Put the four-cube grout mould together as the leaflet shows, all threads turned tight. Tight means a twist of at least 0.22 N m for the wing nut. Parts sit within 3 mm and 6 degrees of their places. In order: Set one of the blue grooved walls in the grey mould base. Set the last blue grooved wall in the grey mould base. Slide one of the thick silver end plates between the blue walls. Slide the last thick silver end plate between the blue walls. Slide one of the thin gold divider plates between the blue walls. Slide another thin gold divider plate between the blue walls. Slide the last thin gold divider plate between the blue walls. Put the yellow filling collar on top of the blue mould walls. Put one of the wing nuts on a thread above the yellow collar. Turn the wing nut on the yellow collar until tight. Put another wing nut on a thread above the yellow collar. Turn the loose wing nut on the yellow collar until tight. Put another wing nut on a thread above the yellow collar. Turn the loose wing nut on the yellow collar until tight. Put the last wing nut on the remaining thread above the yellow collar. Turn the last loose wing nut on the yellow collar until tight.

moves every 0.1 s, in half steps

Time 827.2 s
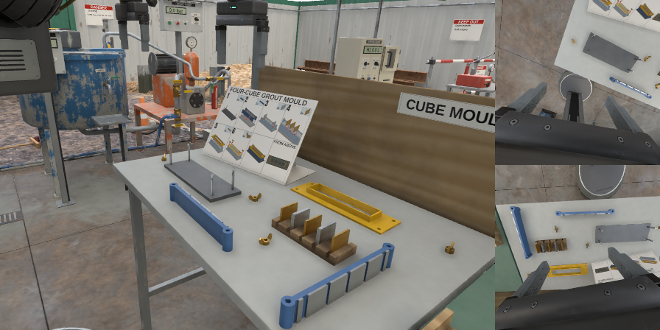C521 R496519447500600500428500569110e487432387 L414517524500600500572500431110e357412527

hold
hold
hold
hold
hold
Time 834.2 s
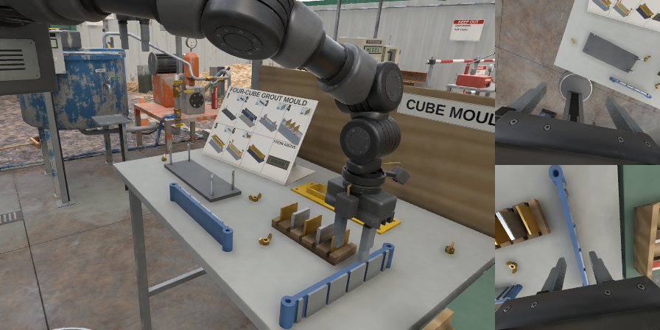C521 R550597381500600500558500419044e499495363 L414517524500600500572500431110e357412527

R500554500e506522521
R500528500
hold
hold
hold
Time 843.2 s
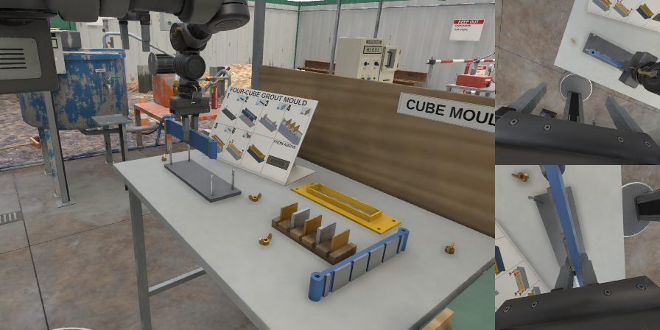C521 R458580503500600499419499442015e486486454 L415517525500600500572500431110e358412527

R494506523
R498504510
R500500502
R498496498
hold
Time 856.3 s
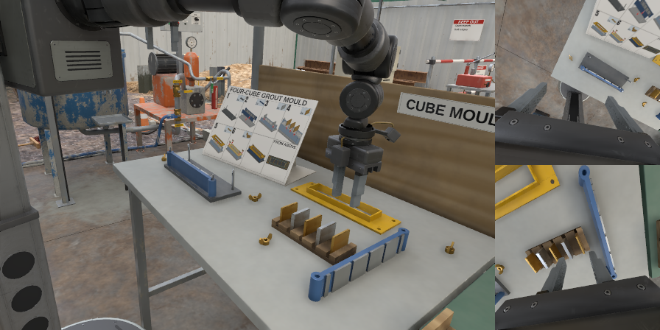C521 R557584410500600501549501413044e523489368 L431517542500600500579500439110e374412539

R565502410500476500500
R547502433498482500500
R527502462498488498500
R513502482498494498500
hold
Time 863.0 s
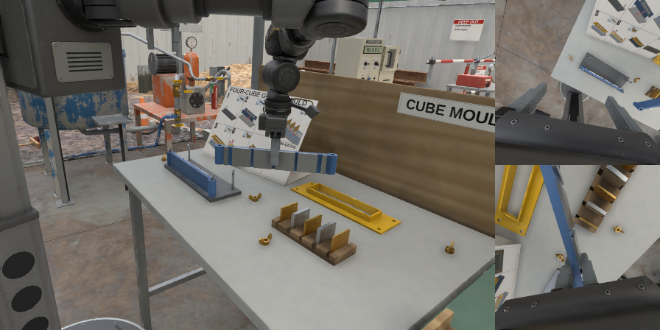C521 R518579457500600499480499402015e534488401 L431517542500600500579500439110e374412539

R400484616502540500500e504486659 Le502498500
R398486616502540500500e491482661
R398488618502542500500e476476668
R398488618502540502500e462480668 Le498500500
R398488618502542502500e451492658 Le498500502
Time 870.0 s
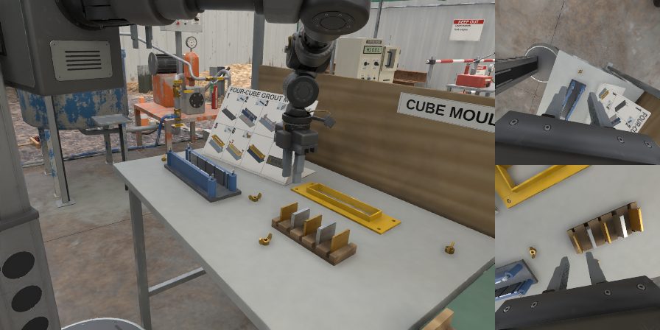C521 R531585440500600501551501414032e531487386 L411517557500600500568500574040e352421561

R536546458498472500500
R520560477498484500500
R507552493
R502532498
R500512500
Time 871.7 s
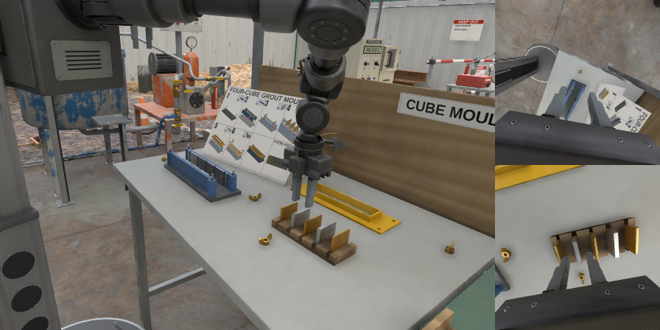C521 R536598434500600500562500422032e530491386 L411517557500600500568500574040e352421561

R500548502e502530513
R500556502e502532513
R500546500
R500528500
hold
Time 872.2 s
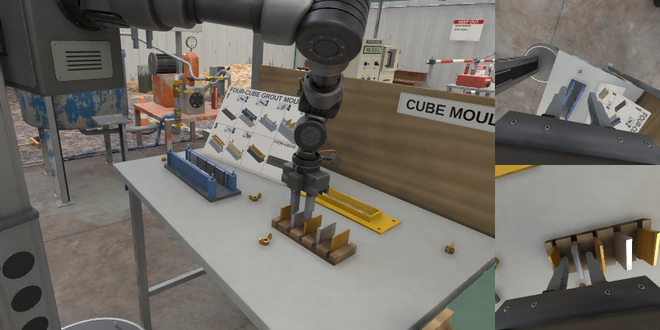C521 R536608435500600500562500422032e531497389 L411517557500600500568500574040e352421561

hold
hold
R500500500500500500468
R500500500
hold
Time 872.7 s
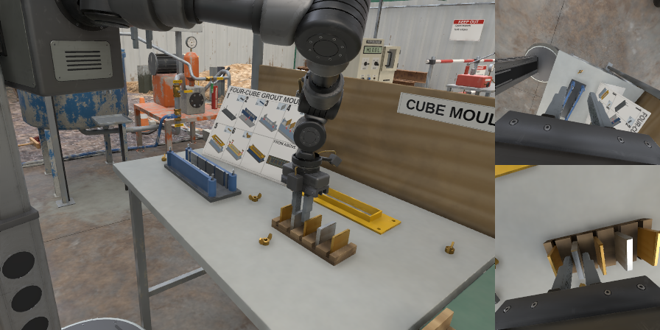C521 R536608435500600500562500422013e531497390 L411517557500600500568500574040e352421561

hold
hold
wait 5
R500484500
R498466500
R492430509
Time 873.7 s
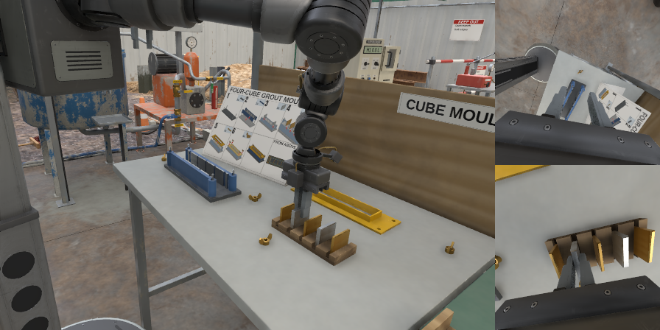C521 R536604434500600500562500422009e531496388 L411517557500600500568500574040e352421561

R480404521
R457398547
R435416570500500500500
R417450591e522482583
R406474605500502500500e523486618
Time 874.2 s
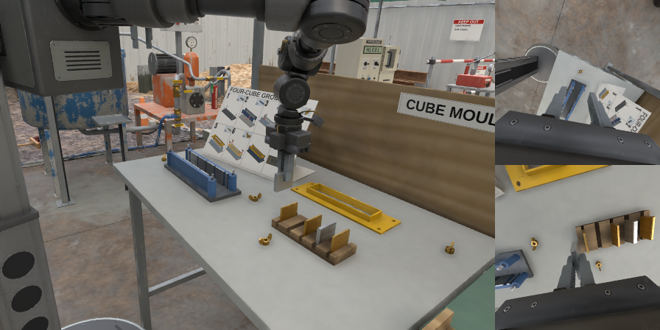C521 R524586448500600500562500422009e532490393 L411517557500600500568500574040e352421561

R399492610
R394496613
R395498611
R397498609500502500500
R400498606e472504656
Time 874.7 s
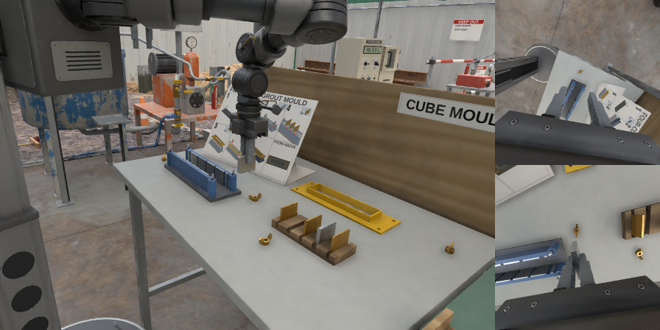C521 R502586472501600500561499421009e534491428 L411517557500600500568500574040e352421560

R399498608e460502653
R399498608502502500500e447506647
R399498608e438502639
R399498608e424482641
R399498608500502500500e413482635
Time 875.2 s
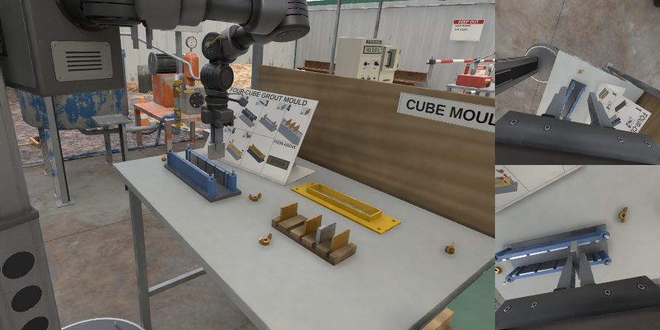C521 R477586500500600500560500420009e521491464 L411517557500600500568500574040e352421560

R400496606e407492621
R400496606e406506605
R405498601e406508591
R414498594502502500500e409508579
R425500578e420504561
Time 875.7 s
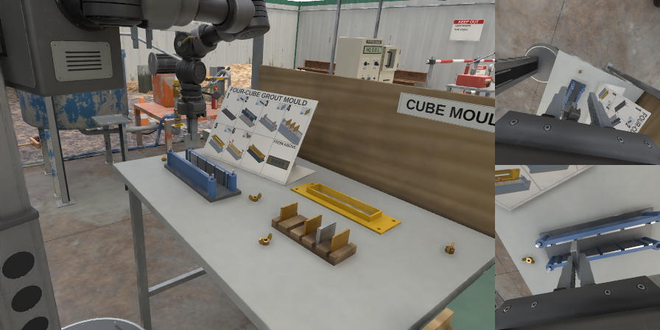C521 R455586525500600500559499419009e500491489 L411517557500600500568500574040e352421560

R440504564e430506548
R460510544e452508530
R475516528
R487518514
R495516505
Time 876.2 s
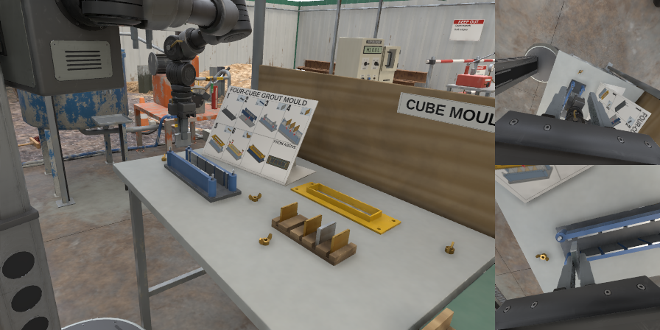C521 R447589533500600500559500419009e488493497 L411517557500600500568500574040e352421561

R500510502
R500504500
hold
hold
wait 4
R502514500
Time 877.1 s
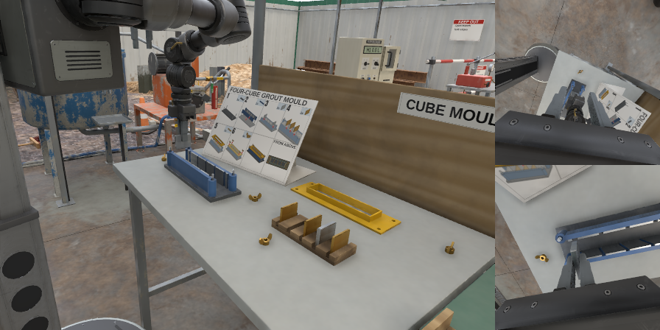C521 R447590533500600500559500419009e488495497 L411517557500600500568500574040e352421561

R502528500
R502534498
R500528498
R500532498
R500544500
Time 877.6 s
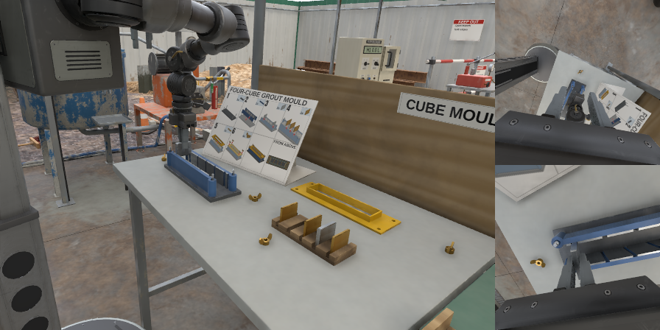C521 R448598533500600500559500419009e487500497 L411517557500600500568500574040e352421561

R500550500
R500546500
R500534500
R500520500
R500508500
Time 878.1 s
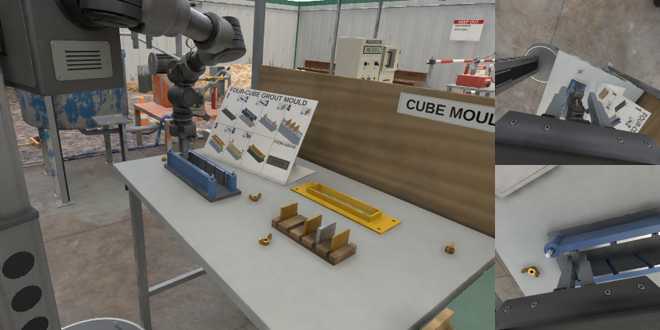C521 R448607533500600500559500419009e485507496 L411517557500600500568500574040e352421561

hold
hold
hold
R500498500
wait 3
R500500500500500500517
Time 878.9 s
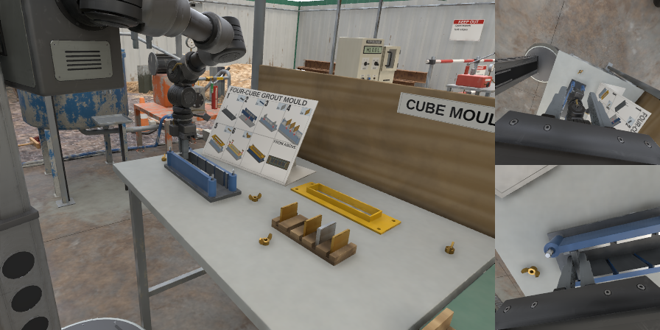C521 R448607533500600500559500419009e485507496 L411517557500600500568500574040e352421561

hold
R500502498
hold
R500500498
R500496500
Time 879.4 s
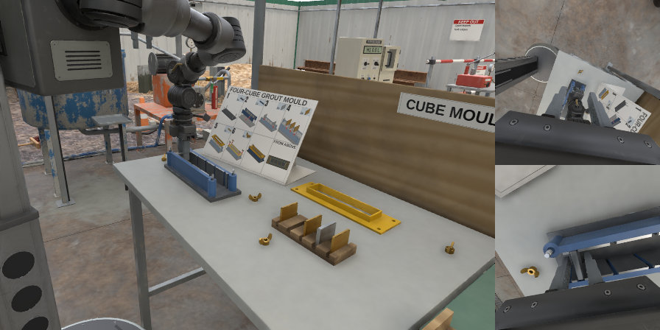C521 R448607533500600500559500419026e485507496 L411517557500600500568500574040e352421561

R500478500
R500444500
R505412495500500500506
R515396484
R531408465
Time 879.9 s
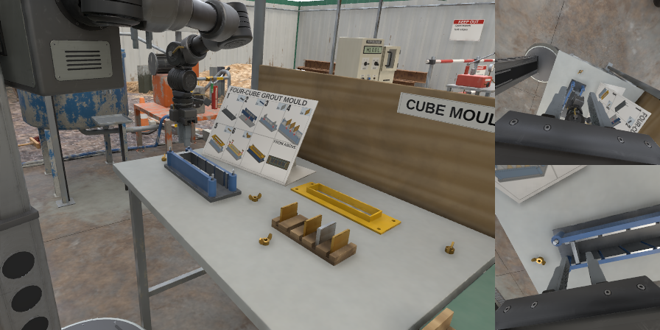C521 R449591532500600500559500419032e489498496 L411517557500600500568500574040e352421561

R556436439
R576468414
R594488397e600482418
R601498390e603488403
R604500387500498502500e599490392
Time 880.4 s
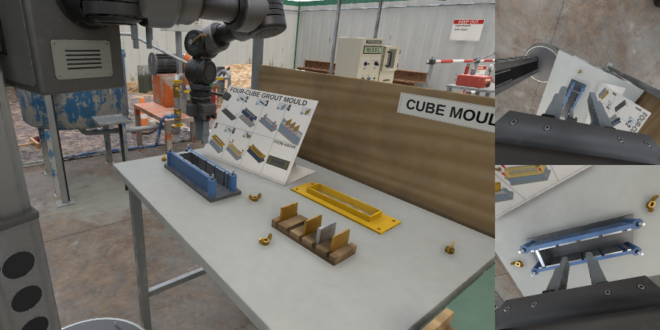C521 R468585510500600501559500419032e509490480 L411517557500600500568500574040e352420561

R604502385e595492379
R604498385500498500500
R602500384498498500500
R604500385
R604500387
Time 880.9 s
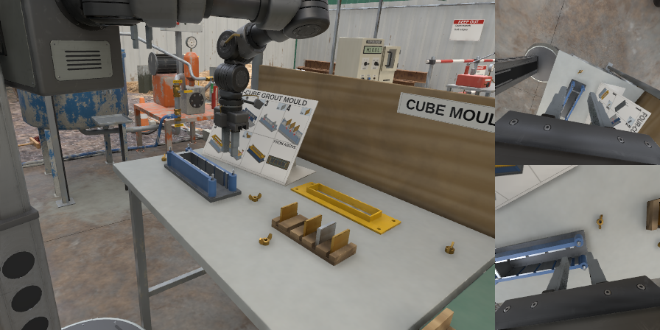C521 R492585483500600500560500420032e529489448 L411517557500600500568500574040e352421561

R604500387
R604500385e529488337
R604500385500498500500
R604500387
R604500387
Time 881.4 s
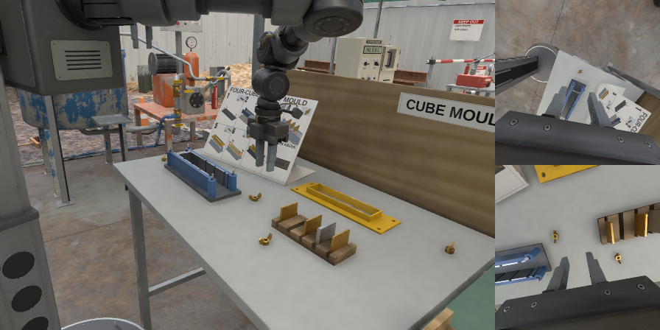C521 R516585456499600501561501421032e535487409 L411517557500600500568500574040e352421561

R602500386498498498500
R601500388
R598500394
R596500395
R589504402500498500500
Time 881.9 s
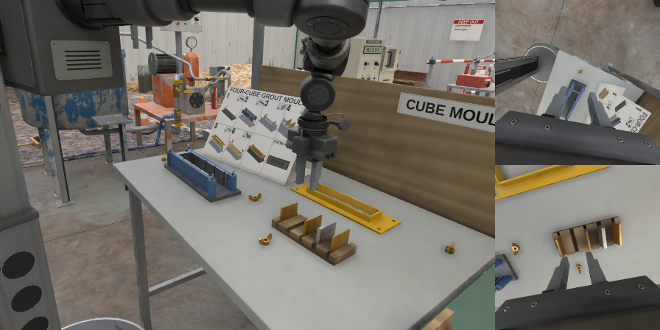C521 R539585430500600500561500421032e528488379 L411517557500600500568500574040e352421561

R573516420
R553534442
R533552465
R515558484
R505546497
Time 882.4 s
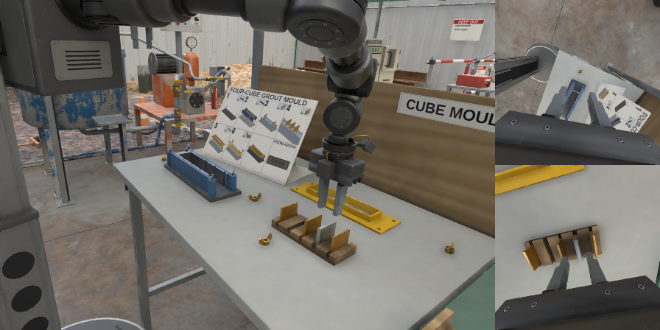C521 R549595419499600500562500422032e525491373 L411517557500600500568500574040e352421561

R500526500
hold
R498502500
hold
hold
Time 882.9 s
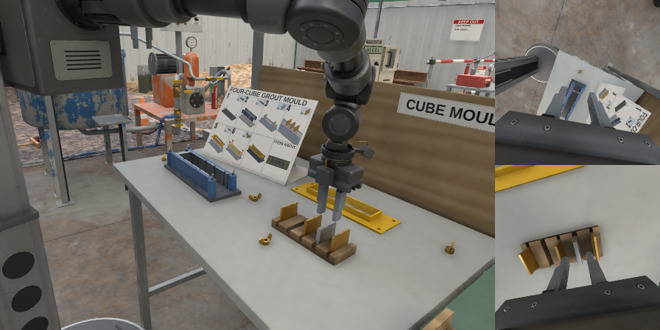C521 R549597419500600500562500422032e526492375 L411517557500600500568500574040e352421561

R500512500
R498528500
R498548498
R498556498
R500544498
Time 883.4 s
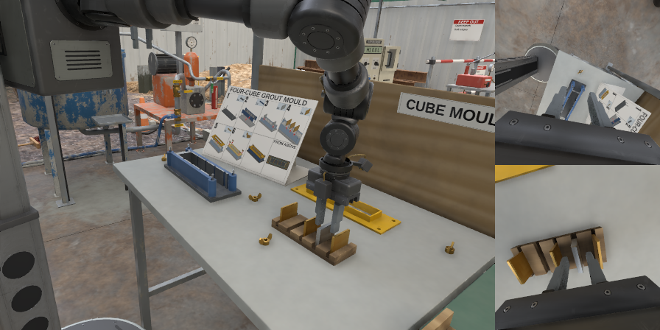C521 R549606419500600500562500422032e527494378 L411517557500600500568500574040e352421561

R500528500
hold
hold
hold
R500498500500500500468
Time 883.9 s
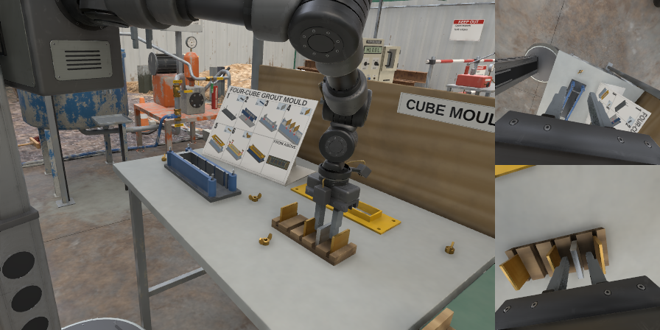C521 R549608419500600500562500422032e528495379 L411517557500600500568500574040e352421561

hold
R500500500
hold
hold
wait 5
R500484500
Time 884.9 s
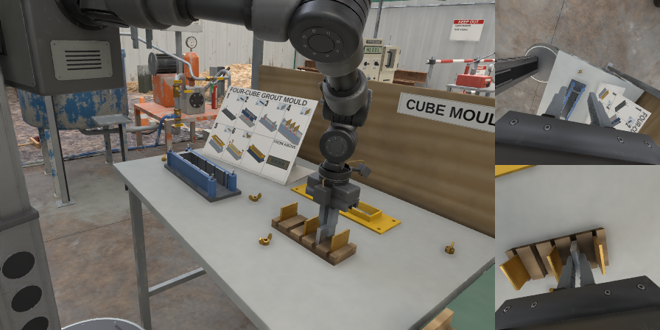C521 R549608419500600500562500422009e528495379 L411517557500600500568500574040e352421561

R498462502
R490422510
R476392520
R453380546
R431392569
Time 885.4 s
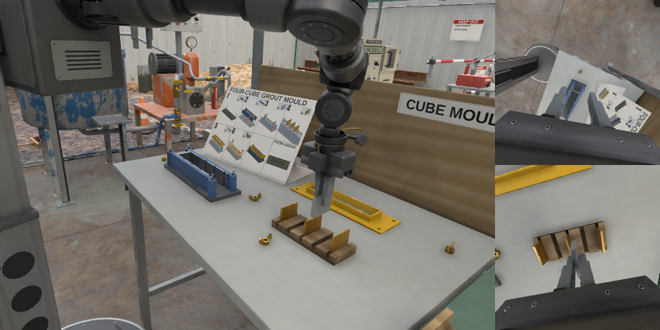C521 R543588424500600500562500422009e525491373 L411517557500600500568500574040e352421561

R408424593e522478545
R398454606500502500500e534480579
R391480610e540484607
R386492612500502502500e536494626
R385500609500502502500e533498646
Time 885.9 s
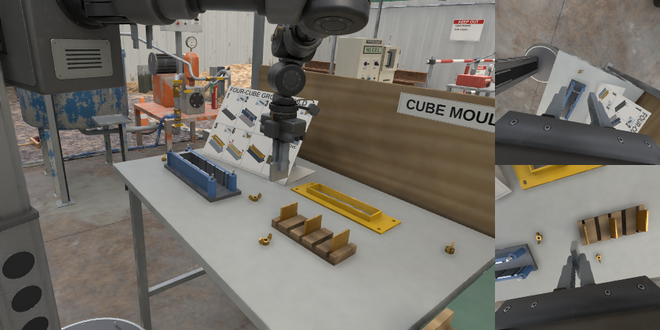C521 R520580448500600500561500421009e532487391 L411517557500600500568500574040e353420561

R387500608e522500658
R389498608500502500500e510500668
R392498604e496502668
R396498603500502500500e479486671 Le496502499
R401498596e466480665
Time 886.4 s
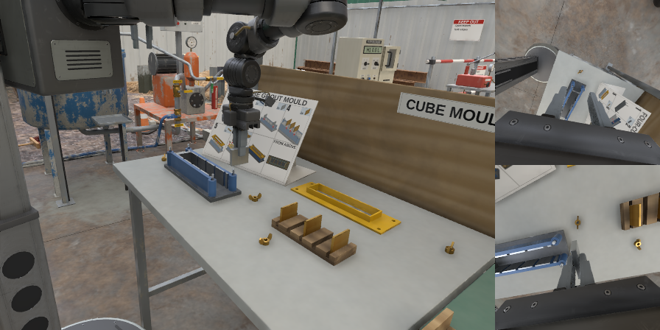C521 R495580473500600500560499420009e534487430 L411517557500600500568500574040e352421561

R414500582502502500500e461484637
R427508568
R448524550502502500500
R468538531500502500500
R485544516
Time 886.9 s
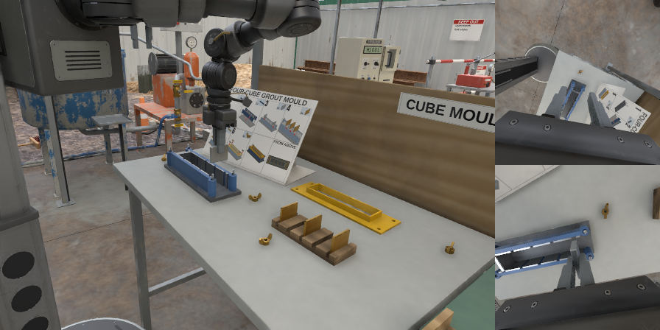C521 R481585487501600500559500419009e526488455 L411517557500600500568500574040e352421561

R495540505
R498528502
R498516500
hold
hold
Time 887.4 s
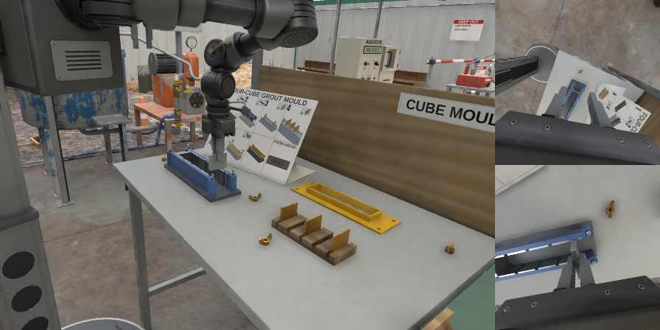C521 R481590487500600500559500419009e525493457 L411517557500600500568500574040e352421561

hold
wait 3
R500512500
R498526500500502500500
R498532498
R498530498
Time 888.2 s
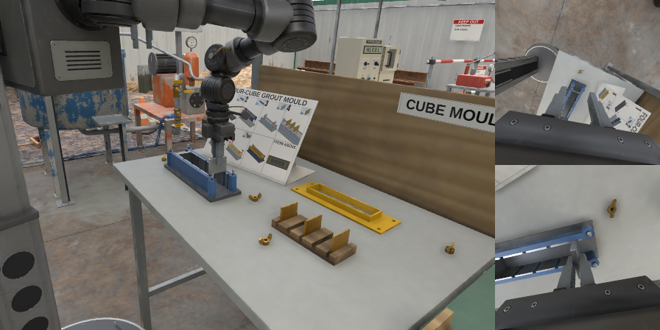C521 R481594487500600500558500419009e525497457 L411517557500600500568500574040e352421561

R500534500
R500544500
R500548500
R500544500
R500534500e496520501
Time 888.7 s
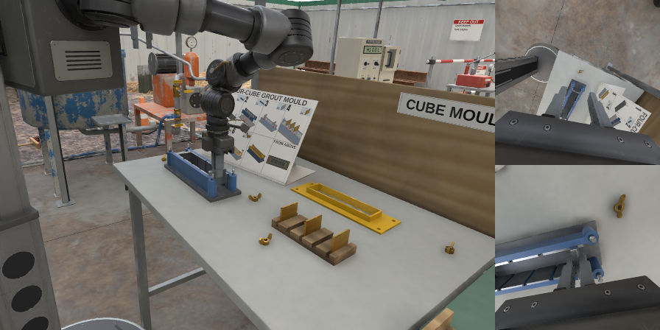C521 R481604487500600500558500419009e524504457 L411517557500600500568500574040e352421561

R500520500
R500508500
hold
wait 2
R500498500
hold
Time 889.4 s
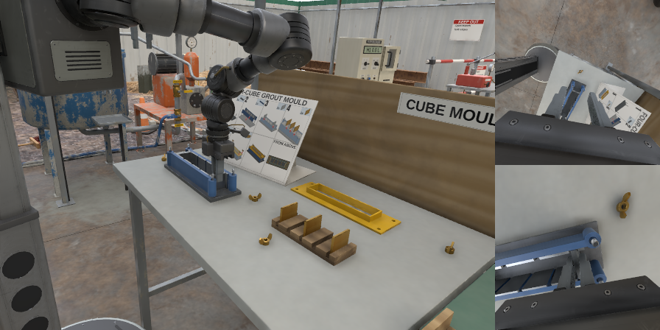C521 R481607487500600500558500419009e523506457 L411517557500600500568500574040e352421561

hold
hold
R500500500500500500517
hold
R500502500
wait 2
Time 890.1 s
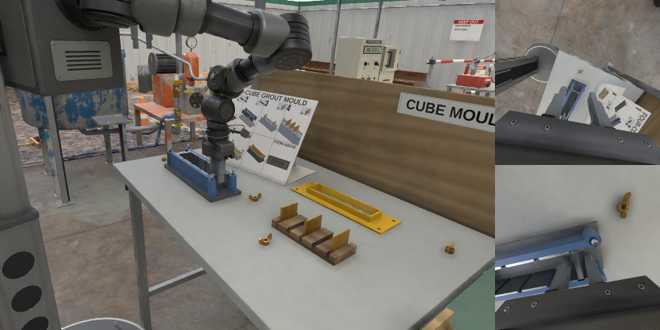C521 R481607487500600500558500419026e523506457 L411517557500600500568500574040e352421561

hold
R500498500
R500494500
R500476498
R503440494
R515404486
R537384464
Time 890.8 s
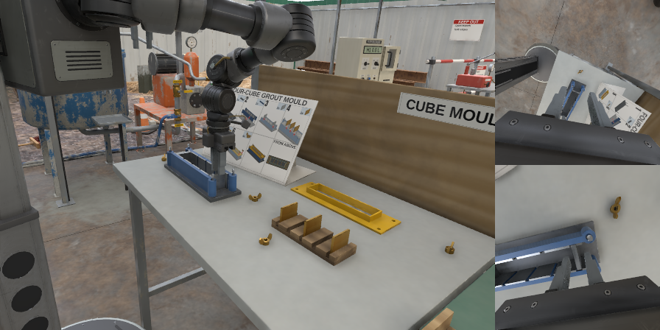C521 R482597486500600500558500419026e525499455 L411517557500600500568500574040e352421561

R562390436e546410405
R590418408500498500500e550426357
R607448391
R612478386
R610492388498498502500
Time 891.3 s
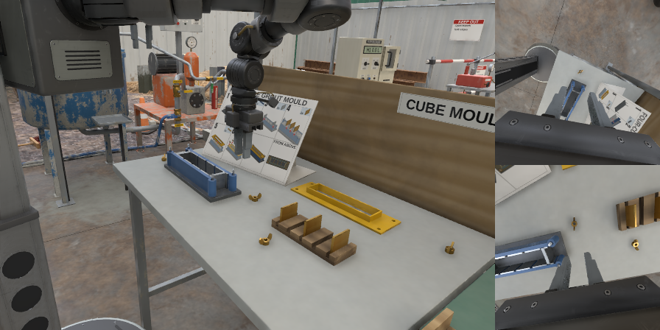C521 R502580466500600501559501419026e535484422 L411517557500600500568500574040e352421561

R607500389498496500500
R609500392
R609500390e470506348
R614500388500498500500e464504363
R612500388e462508381
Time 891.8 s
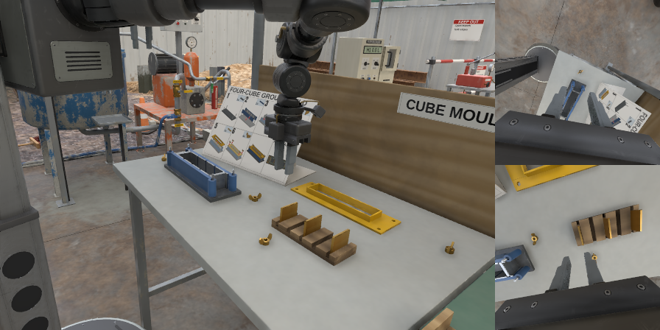C521 R527580439500600500560500420026e530486384 L411517557500600500568500574040e352421561

R609500392500496500500
R607502393
R594514405
R579540421498498498500
R559566442
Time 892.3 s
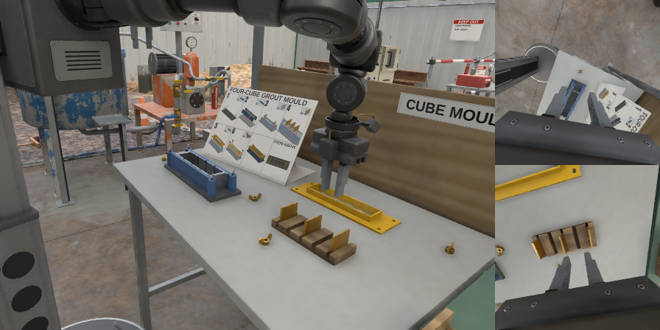C521 R550582415499600501562501421026e522489368 L411517557500600500568500574040e352421561

R537580464
R519570487
R507548497
R502524502
hold
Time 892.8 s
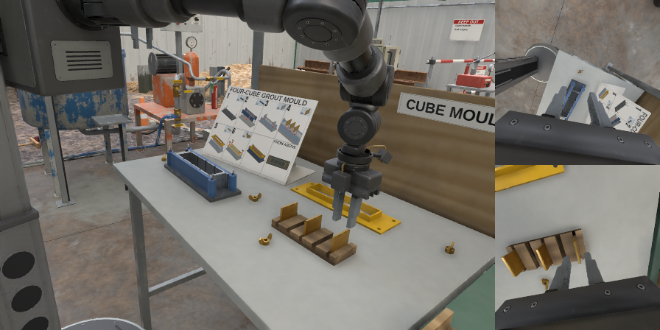C521 R555597411500600500562500422026e524491371 L411517557500600500568500574040e352421561

R498502500
hold
hold
R502514502
R502528502
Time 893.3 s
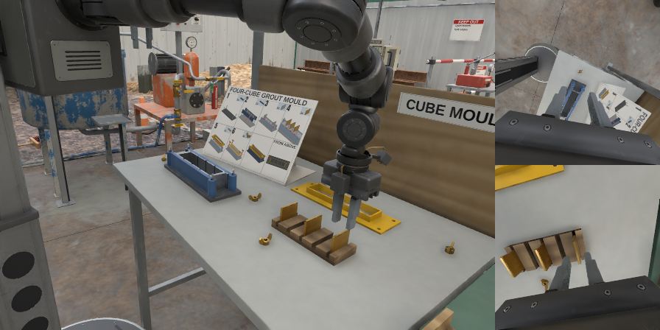C521 R555597411500600500562500422026e525491372 L411517557500600500568500574040e352421561

R500546502
R500554502
R498546500
R500528500
R500510500
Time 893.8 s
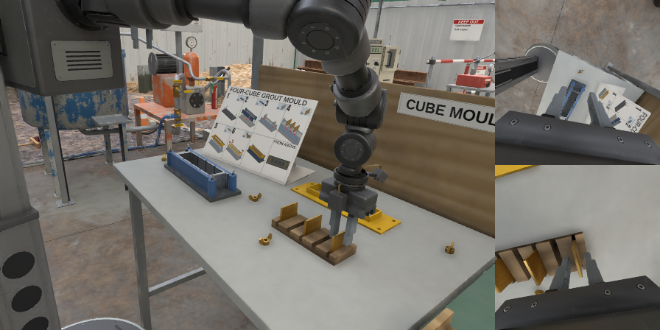C521 R555608411500600500562500422026e527494377 L411517557500600500568500574040e352421561

hold
hold
R500500500500500500474
R500500500
hold
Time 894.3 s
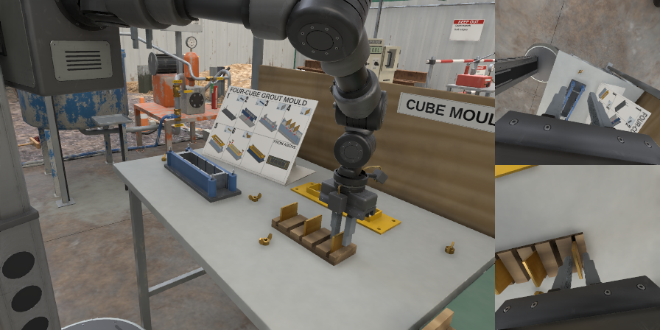C521 R555608411500600500562500422014e527495377 L411517557500600500568500574040e352421561

hold
hold
hold
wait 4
R500482500
R500462500
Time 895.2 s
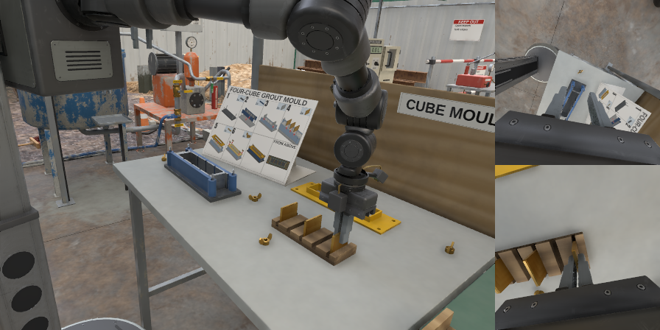C521 R555606411500600500562500422005e527494377 L411517557500600500568500574040e352421561

R498426502
R491400506
R475398526
R455420547500502500500
R427454576
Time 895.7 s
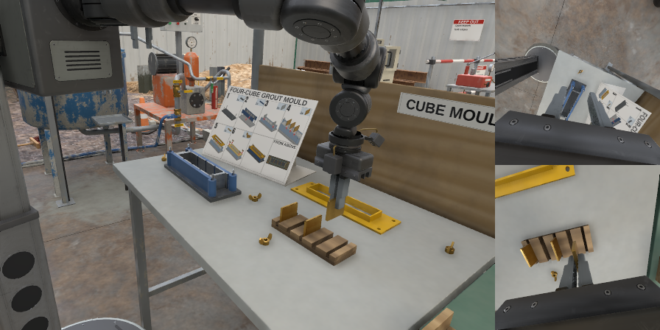C521 R550587416501600500562500421005e523490369 L411517557500600500568500574040e352421561

R409478597
R395494611
R393498611500502502500
R390500612
R391500610
